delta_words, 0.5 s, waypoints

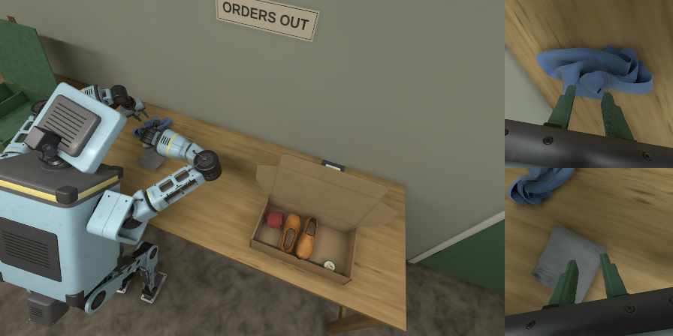R -415 950 848, -12 84 53, 98 0 22, 31. L -563 960 1065, 17 94 31, -86 30 -42, 36. Base. Camera 1071, 5 79 61, 100 -6 0

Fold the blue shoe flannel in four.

R right 28 up 2 near 10 tipaway 9 ccw 9 tipleft 3 L right 52 down 26 away 29 tipaway 13 cw 30 tipleft 8 B500500500
